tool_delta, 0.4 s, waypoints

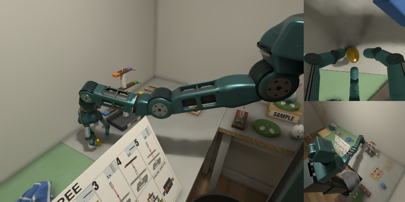R -232 579 616, 18 97 -15, 75 -23 -62, 42, tips 0 -29 153, 25 15 152, -25 15 152. Base. Camera 617, 1 53 85, 100 -1 0

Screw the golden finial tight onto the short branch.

R500497511500500501501t500501500i500500499m501500500 B500500500
